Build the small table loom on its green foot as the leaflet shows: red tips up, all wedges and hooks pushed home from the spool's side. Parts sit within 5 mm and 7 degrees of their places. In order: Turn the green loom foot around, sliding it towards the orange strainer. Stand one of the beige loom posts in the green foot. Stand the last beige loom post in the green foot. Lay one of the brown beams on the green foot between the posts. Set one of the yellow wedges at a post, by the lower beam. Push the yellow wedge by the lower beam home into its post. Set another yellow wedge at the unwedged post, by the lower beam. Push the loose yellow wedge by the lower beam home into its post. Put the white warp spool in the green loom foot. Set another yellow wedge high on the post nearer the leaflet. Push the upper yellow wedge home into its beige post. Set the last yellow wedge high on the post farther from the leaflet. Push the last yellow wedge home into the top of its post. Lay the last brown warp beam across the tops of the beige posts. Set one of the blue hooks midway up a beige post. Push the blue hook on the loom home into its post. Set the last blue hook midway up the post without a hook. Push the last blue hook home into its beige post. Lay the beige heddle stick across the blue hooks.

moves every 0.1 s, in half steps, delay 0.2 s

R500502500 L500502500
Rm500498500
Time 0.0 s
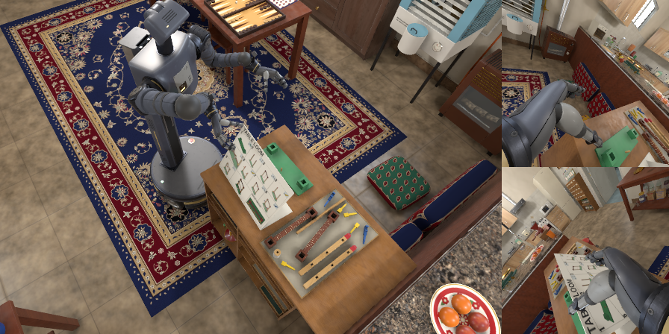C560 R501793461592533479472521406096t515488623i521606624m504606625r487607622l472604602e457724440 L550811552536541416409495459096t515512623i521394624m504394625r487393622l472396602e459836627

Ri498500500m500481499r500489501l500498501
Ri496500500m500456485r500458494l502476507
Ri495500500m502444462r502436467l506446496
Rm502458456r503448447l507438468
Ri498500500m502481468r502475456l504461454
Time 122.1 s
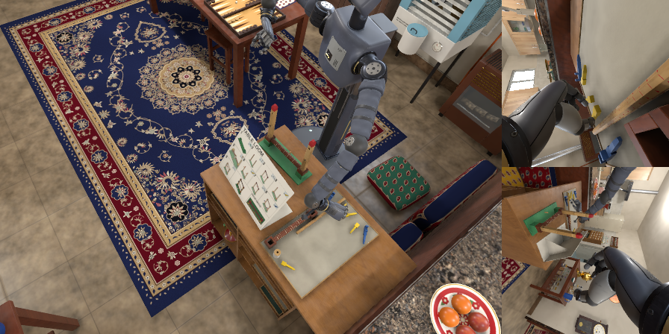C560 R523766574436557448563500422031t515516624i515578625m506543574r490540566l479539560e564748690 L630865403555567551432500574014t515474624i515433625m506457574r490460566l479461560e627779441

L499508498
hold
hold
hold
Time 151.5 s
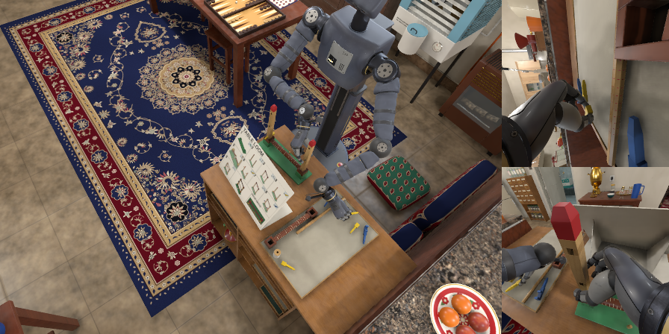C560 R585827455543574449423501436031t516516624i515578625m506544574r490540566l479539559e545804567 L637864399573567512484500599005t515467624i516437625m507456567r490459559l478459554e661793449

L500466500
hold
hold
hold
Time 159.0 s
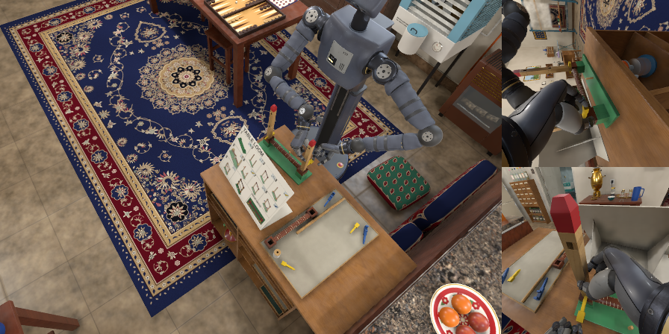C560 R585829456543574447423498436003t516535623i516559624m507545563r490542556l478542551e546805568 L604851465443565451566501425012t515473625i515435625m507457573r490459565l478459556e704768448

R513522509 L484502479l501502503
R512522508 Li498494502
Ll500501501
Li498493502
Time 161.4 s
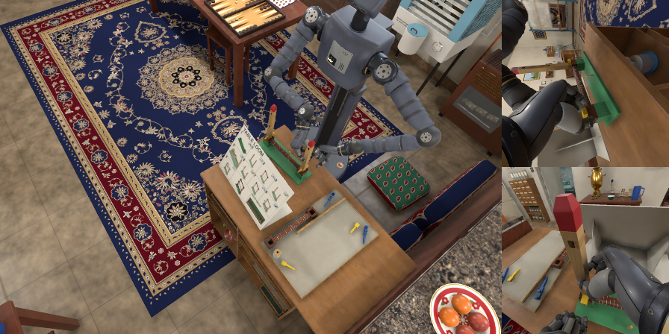C560 R585829456543574448423499436001t517538622i516562624m507545563r490542556l478542551e545805567 L603851464443565450566501425017t515473625i513425627m507457574r490459565l479461560e703769448

L499504498
hold
hold
Rt502522490i504474489r500501500 L501486497t500506500i500495500
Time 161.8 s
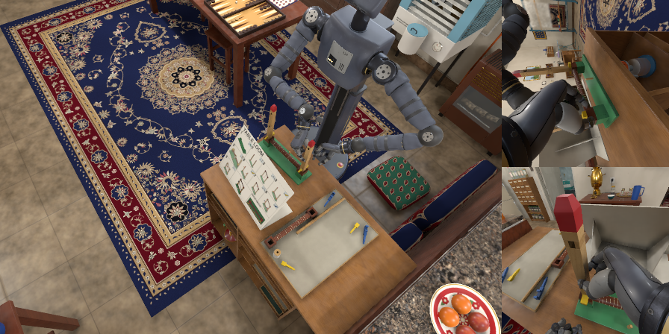C560 R585829456543574448423500436001t517538622i516562624m507545563r490542556l478542551e546805567 L605851466443565450566501425013t515473625i515433626m506457574r491460566l479461560e704768449

Rt501505498i501493498r500501500 L503470492500498500500t500514500i500486500
Rt499499500i499501500r500499500 L509460481498486501500i500487500
Rt499499500i499503500r500499500 L519460465497474499500
R500502500t499498499i499505500 L529460447497468499500
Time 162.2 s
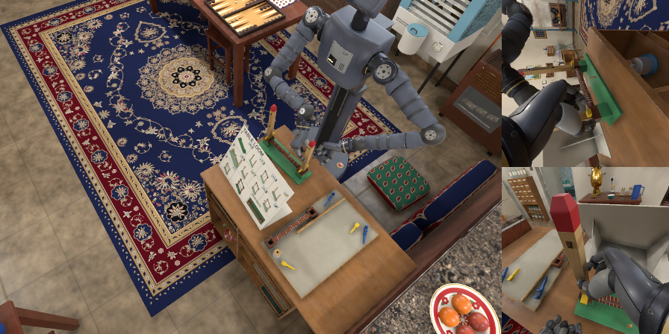C560 R585829456543574449423500436003t518536623i517561625m507545563r490543556l478542551e546805567 L606846464444565449568501427026t515481625i515425626m506457574r491460566l479461560e706766449

R498502501t499494500i499507500m500500501r500500501l500500501 L535462432496466502500
R494494505t499482501i499516501m500499505r500500503l500498503 L540464423496468502500
R488484512t498480501i499516500m500498507r500499503l501497504 L541466420496472502500
R482474519t499487501i500508500m500498508r500499507l500499504 L540466418498474501500
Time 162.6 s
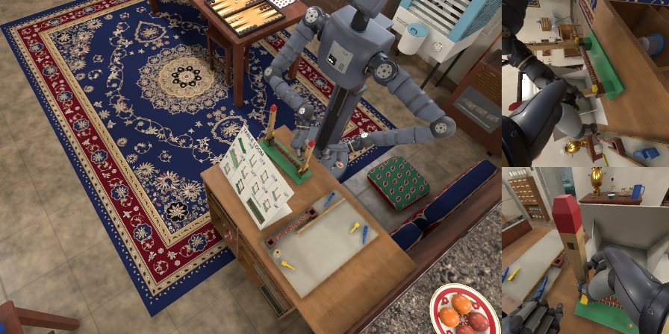C560 R585828456543574449424500435011t516531623i516568625m507545563r490542557l478542551e545804567 L613837451458564435584500445034t515487625i515420626m506457574r491460566l479461560e712757451

R482468528m500500506r500499505l501500503 L542468418498476501500
R499480538m500500504r500500504l500500502e478492519 L542470418497478499500e530466528
R521500547502498499500m500501503r500500502l500500502e488502521 L543470415496478500500
R537522558508494499500r500500502l500500502e494510527 L544470417496478502500
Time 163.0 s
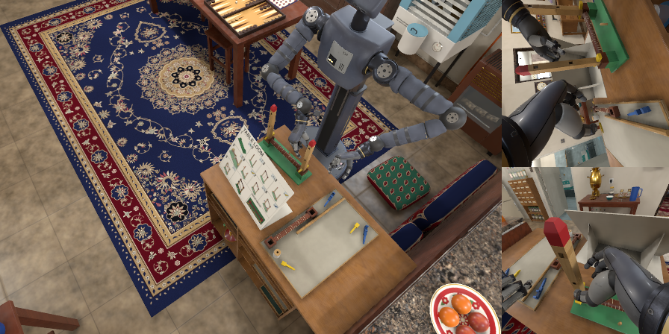C560 R582822461543574449423500436031t515515624i515579625m507543572r490540563l478540556e541803571 L623829433471562428593499462034t515487625i515420626m506457574r491460566l479461560e719748456

R548540568514488498500r500500502e495510528 L544472417498478501500
R553546573519482498500l501500502 L543470415498480501500
R554548572521478497500 L543470415498480501500
R549546575515474495500 L544470417497480499500
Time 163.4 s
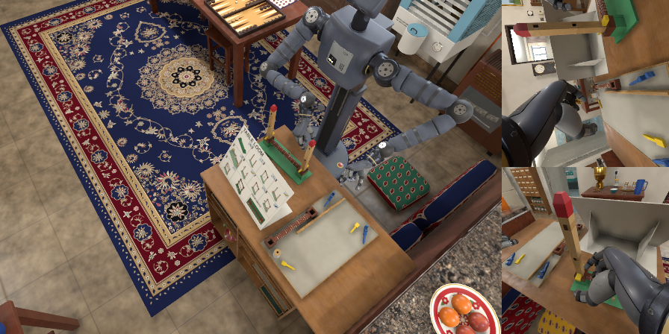C560 R591828475547577457428506431031t515515624i515579625m507544574r490540566l478540558e540805577 L632822413483561423598499478034t515487625i515420626m506457574r491460566l479461560e723743461

R539542581506472495500l500499501e480502553 L544472417497482499500
R515536587492474497500e469498586 L542472418498482501500
R488528591478476499500e467492618 L542470418498480501500
R465522588470482501500e472486638 L544470417497482499500
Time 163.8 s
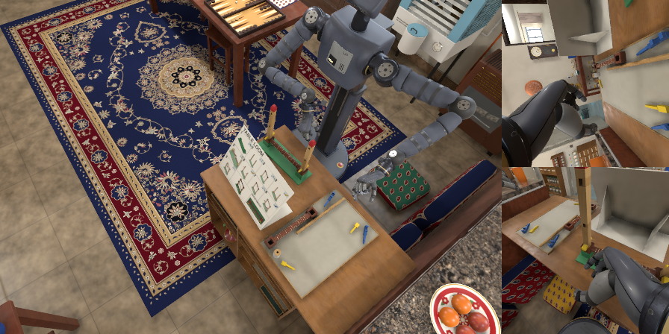C560 R601837493556579473443513419031t515515624i515579625m507544574r490540566l479539559e538807586 L642815394494560420600499492034t515487625i515420626m506457574r491460566l479461560e725739463

R449516582465488505500e484480645 L544470417497482499500
R439512580465494509500e500474647 L543472415498482501500
R432508579466498511500 L543472415498482501500
R430506578466502511500 L544472417498484501500
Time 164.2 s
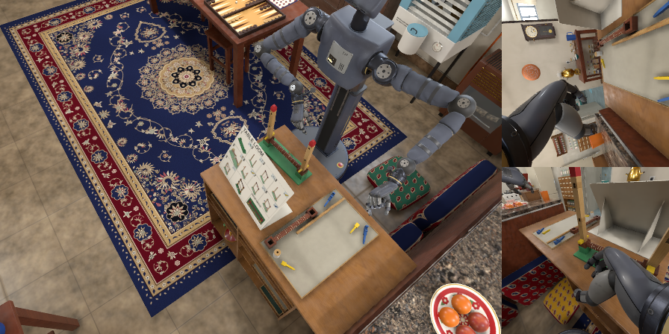C560 R592840511557573462453491412031t515515624i515579625m507544574r490540566l478539560e533805615 L652807375506559420600499506034t515487625i515420626m506457574r491460566l479461560e723737461

R429504576468504512500 L543472419498484501500
R438504567474504511500 L536474429496486500500
R448504556481506511500 L530480440497488499500
R452504550483506510500 L527482444498490501500
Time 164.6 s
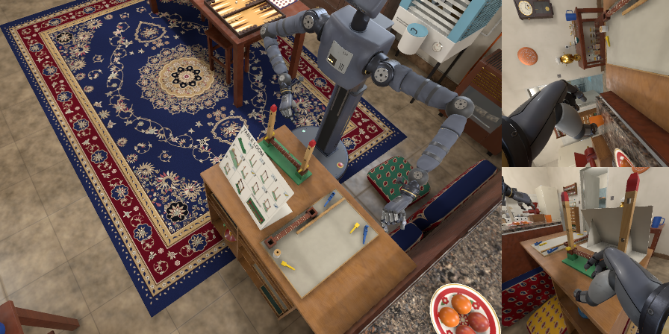C560 R577841528550567445454466418031t515515624i515579625m507544574r490540566l478539560e541799646 L662801357515558420598500519034t515487625i515420626m506457574r491460566l479461560e718734457

R448502554482508513500 L530480440
R445500562480510513500 L533478437
R442496570481512515500 L533478437
R436490577481514517500 L527482444
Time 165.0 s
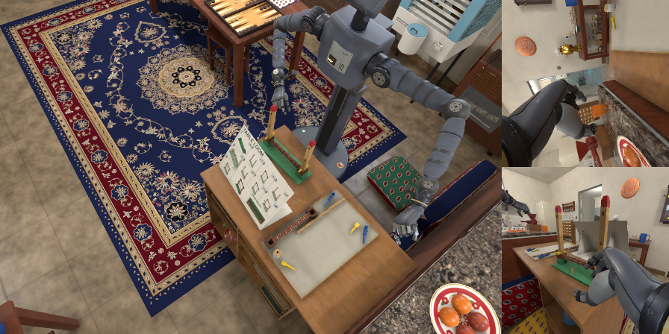C560 R566840540541563434455451425031t515515624i515579625m507544574r490540566l479539560e561799663 L669796344520558421597500524034t515487625i515420626m506457574r491460566l479461560e712733453

R439484580482516519500 L520490461
R449476576485518520500 L507496481
R464472556491516519500
R485470524496512515500
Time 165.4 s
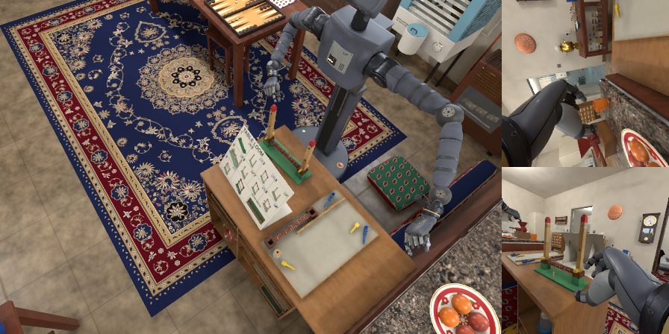C560 R553836557525558423456436437031t515515624i515579625m507544574r490540566l479539560e582797672 L674792333520558421597500524034t515487625i515420626m506457574r491460566l479461560e705735448

R497478503498508510500 L500504500
R498492496
hold
hold
